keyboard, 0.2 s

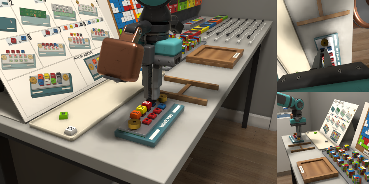R 28 242 549, -1 100 -1, 89 0 -46, 8. Camera 293, 0 40 92, 100 1 0

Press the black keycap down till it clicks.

> d1 f9
